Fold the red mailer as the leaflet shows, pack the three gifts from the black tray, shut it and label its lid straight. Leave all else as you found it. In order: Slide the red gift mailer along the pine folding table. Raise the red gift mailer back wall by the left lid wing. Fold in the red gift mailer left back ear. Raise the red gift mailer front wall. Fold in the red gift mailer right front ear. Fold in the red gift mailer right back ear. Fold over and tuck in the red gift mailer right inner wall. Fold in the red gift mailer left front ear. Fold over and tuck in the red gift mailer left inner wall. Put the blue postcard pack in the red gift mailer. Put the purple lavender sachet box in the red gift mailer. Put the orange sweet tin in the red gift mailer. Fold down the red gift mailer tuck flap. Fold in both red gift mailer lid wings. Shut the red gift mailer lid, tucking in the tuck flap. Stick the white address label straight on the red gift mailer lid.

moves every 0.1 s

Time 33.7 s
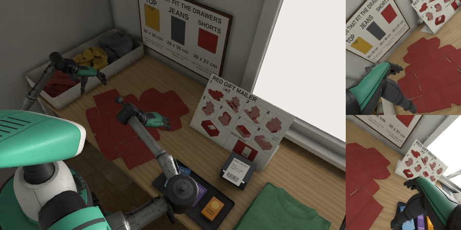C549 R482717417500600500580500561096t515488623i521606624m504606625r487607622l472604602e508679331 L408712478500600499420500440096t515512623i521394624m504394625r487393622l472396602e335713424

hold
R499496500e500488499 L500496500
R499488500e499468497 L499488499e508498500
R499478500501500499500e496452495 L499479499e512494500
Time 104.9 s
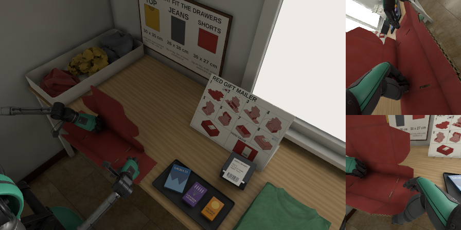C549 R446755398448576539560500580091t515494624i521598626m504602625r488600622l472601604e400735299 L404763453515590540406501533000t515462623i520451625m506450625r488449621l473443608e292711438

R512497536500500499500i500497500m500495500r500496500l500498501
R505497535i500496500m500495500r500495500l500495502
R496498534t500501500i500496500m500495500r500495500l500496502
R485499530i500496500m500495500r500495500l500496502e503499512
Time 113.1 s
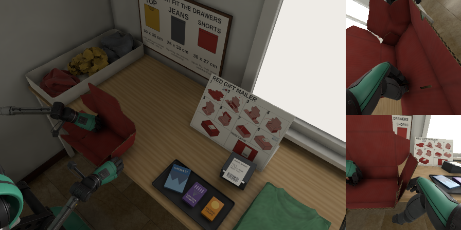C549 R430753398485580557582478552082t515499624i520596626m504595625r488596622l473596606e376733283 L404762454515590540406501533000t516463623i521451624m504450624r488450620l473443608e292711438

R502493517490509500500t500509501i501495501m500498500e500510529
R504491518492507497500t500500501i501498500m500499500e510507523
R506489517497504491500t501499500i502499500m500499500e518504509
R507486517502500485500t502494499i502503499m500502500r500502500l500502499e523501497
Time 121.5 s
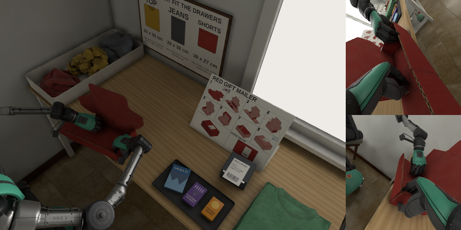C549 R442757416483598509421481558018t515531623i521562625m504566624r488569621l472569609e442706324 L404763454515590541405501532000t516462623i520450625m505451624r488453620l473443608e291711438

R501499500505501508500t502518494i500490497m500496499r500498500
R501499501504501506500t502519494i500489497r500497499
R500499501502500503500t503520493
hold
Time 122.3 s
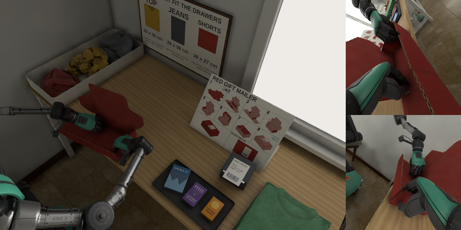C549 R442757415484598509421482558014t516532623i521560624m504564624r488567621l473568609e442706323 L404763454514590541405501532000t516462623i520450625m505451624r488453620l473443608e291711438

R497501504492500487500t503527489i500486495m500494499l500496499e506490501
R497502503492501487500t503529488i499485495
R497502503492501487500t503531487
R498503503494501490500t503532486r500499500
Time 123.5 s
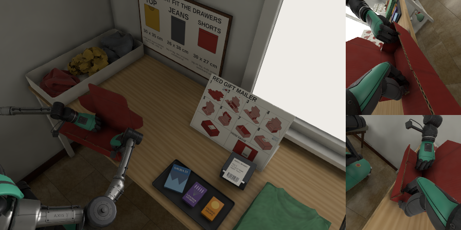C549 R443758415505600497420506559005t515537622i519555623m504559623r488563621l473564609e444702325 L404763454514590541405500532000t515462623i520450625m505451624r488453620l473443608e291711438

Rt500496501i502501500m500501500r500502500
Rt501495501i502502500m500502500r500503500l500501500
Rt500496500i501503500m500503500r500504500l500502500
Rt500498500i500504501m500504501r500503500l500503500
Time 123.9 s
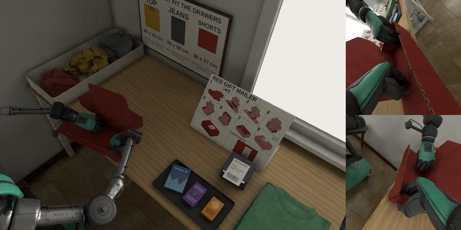C549 R442758416505600497420506559014t516530623i522557623m504562624r488566621l473566609e444702325 L404763454515590540405501532000t515462623i520450625m505451624r489453620l473443608e291711438

Rt500497500i500504501m500504501r500504500l500504500
Rm500502500r500501500l500502500
Rt500499500i500501500r500498500l499500500
R501488500t500496500i500505500m500503500r500501500l500503500
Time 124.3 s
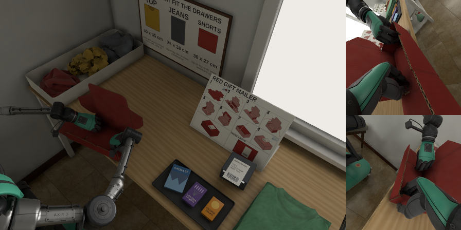C549 R442758416505600497420506559019t516528623i522560624m504564624r488567621l472568609e444702325 L404763454515590540405501532000t515462623i520450625m505451624r489453620l473443608e291711438

R501468501t499497501i500507501m500504501r500501501
R506457504500499500500t499497501i499507501m500504501r500502501
R513459510500496501500
R521473516500494502500r500501500l500501501
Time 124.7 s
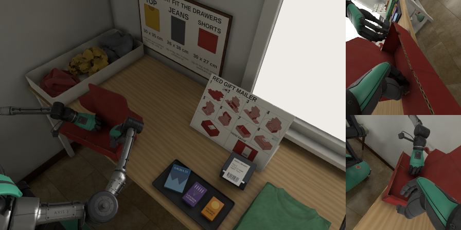C549 R445742418504600497418505556029t515524624i521568625m504569625r488569622l473571609e446698327 L404763454515590541405501532000t515462623i520450625m505451624r489453620l473443608e291711438

R527488521500492502500i500501501
R523503517500493501500
R511512509i500501500
R502516502 Lr500501500
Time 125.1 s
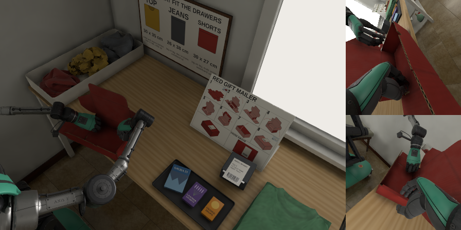C549 R452743424503600498414504550030t515524624i521569625m504568625r488570621l473572610e444694339 L404763454515590540405501532000t515462623i520450625m505451624r489453620l473443608e291711438

R499513501
R498512501m500502501
R498514501m500504503 Lt501464480i498525486r500502499
R499513500
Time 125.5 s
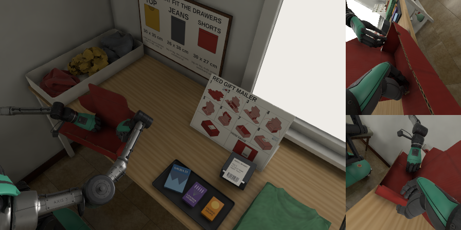C549 R450745425503600499414503550027t515524624i521569625m504562620r488570621l473572610e443695340 L404763454515590541405501532000t515462623i520450625m505451624r488453620l473443608e291711438

hold
Rm499511506
R502511498m499512507
Rm499514507
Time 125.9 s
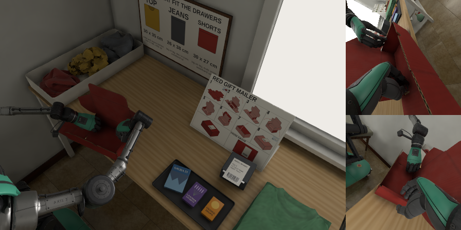C549 R450745425503600500414503550026t515524624i521569625m504561620r488570621l473572610e443695340 L404763454515590541405501532000t515462623i520450625m505451624r488453620l473443608e291711438

Rm499516508
R501511499m499518508
Rm499519509
R500511500m499520509
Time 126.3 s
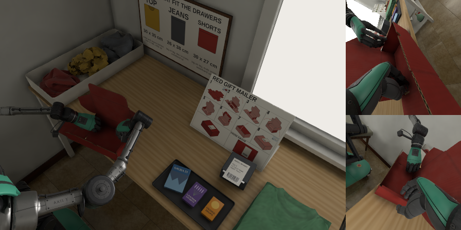C549 R450745425503600500414503550027t515524624i521569625m504563621r488570621l473572610e443695340 L404763454515590541405501532000t515462623i520450625m505451624r488453620l473443608e291711438

R499511500m499522509
Rm499523509
Rm499524508
Rm499526508
Rm499527508
R499509500t500498500i500503500m499530507r500503500l500502500
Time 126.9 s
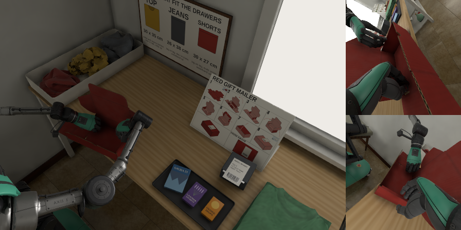C549 R450744425503600500414503550027t515524624i521569625m504562622r488570621l473572610e443695340 L404763454515590541405501532000t515462623i520450625m505451624r488453620l473443608e291711438

R498495501498501500500t500495500i500505500m499535506r500505500l500505500
R495481503497503499500m499536505e505490498 Lt499472487i499519490m500505497
R487475510496507496500m500494498 Lt499490496i500507497m500502499r500501500
R475488515495511493500m501481497 Lt500501500i500499500m500499500r500499500
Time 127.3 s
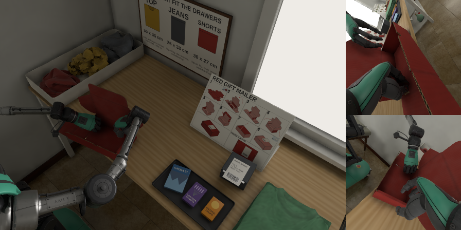C549 R448739427505600496416507554049t515520624i521574625m503594628r488575622l473577610e444692339 L404763454514590540405501533000t515463623i520450625m506451624r488453620l473443608e291711438

R468500519494513492500m501481497 Li500498500m500498500r500498500l500498500
R469504520494513492500 L499504498i500499500m500499500r500499500l500499500
R476513515496510495500 L499490498t500499499i500497500m500498500r500498500l500498500
R484522509498506497500 L499474498t500502499i500494500m500496500r500495500l500496500
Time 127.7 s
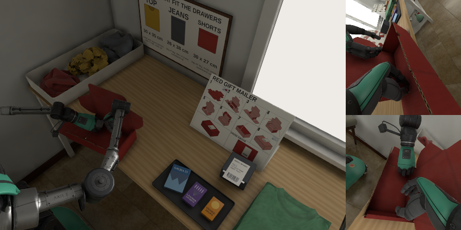C549 R436741433514598486428520567041t515519624i521574625m504575625r488575622l473577610e442693344 L403762453514591540406500533002t515466624i520449625m505450624r488452620l473442608e291711438

R493528503 L499461500t500509500i500485500m500487501r500488501l500491501
R497530500 L496461500t500505501i501492501m499492502r500489501l500495501
R500532499 L493469501496496499500t500507501i501491501m499490501r500486501l500492500
R500532499500500500500 L491479501492492497500t500509501i501490501m499488501r500486501l500489500
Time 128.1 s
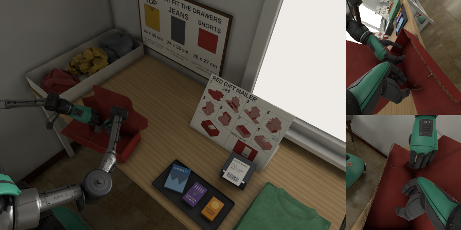C549 R434753434515598485430521568041t515519624i521574625m504575625r488575622l473577610e439697345 L402747453514591539405501531020t515473624i521437625m505439625r488438621l473434609e289706441

R500532500 L490487502489489496500t500514500i500485500m499484500r500486500l500487500
R499530500 L490491502487488496500t500516500i500483500m500483500r500484500l500483500
R499519500 L489493502487487496500i500487500m500487500r500487500
R501511498 L488494502487487495500t500505500l500494500
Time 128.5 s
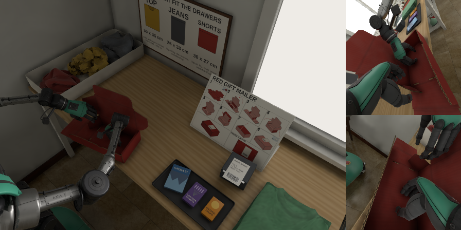C549 R434762435514598486430520568037t515519624i521570624m504572624r488575622l473577610e436700346 L398743453514596525402511514056t515490624i521418626m504419625r488418622l473414609e284705440

Ri500505502 L488496502487487495500l500499500
Ri500506502m499503502 L488497503487487495500
Ri500507502m499504502 L488497503487487496500
Ri500509502 L487497503487487496500e482493498
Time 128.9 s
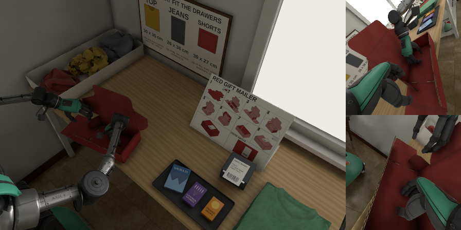C549 R434762435514598487430519568036t515519624i521569624m504572624r488575622l473577610e436701346 L392741454518598510402519492060t515491624i521416626m504416625r488415622l473413609e276705438

Ri501510502m500505502 L487497503487488495500
L487497503487488495500
Ri501511502m500506502 L488498502486487496500
Ri501512502 L488500502486487496500
